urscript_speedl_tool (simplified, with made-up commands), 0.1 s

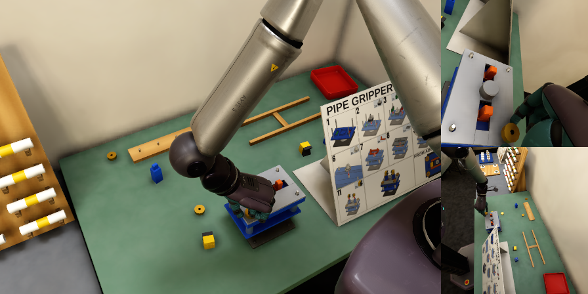R 65 680 449, 0 100 0, 99 0 10, 16, tips 15 24 124, 15 68 125, 7 44 66, -10 41 60, -22 41 54. Camera 807, 0 73 68, 100 0 0

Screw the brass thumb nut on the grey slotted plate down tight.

speedl(in_tool([0.002, 0.007, -0.001, 0.01, -0.02, -1.99]), a=5)
rq_move(210)
set_thumb([0.000, 0.000, 0.000])
set_index([0.000, 0.000, 0.000])
set_middle([0.000, -0.024, 0.018])
set_ring([0.001, 0.006, 0.020])
set_little([0.004, -0.001, 0.013])
